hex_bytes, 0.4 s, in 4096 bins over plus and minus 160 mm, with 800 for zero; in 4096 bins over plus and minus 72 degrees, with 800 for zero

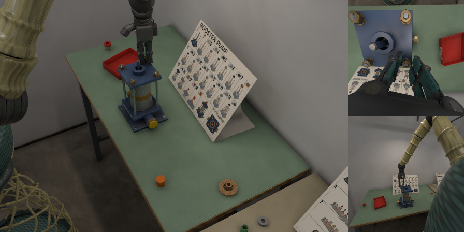R -107 869 1169, -1 100 -1, -19 1 98, 27. Base. Camera 1112, 0 71 70, 100 0 0

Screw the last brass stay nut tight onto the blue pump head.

8057FA802802800279C1E800800800
